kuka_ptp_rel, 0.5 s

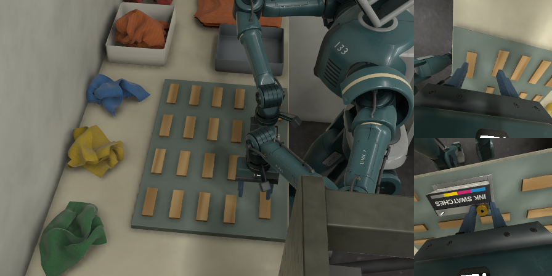R joints 91 -5 -110 102 -93 71 -73, 294 88 95, 0 -1 -100, 0 100 -1, 32. L joints 72 75 -87 131 77 -82 -37, 325 288 124, 0 0 -100, 100 -7 0, 64. Torso joints 430. Base. Camera 439 1241 1334, 1 -69 -72, -100 -4 2

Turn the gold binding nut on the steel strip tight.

R: PTP_REL {A1 0.38, A2 -0.09, A3 -0.27, A4 -0.25, A5 0.69, A6 -0.47, A7 -63.81}
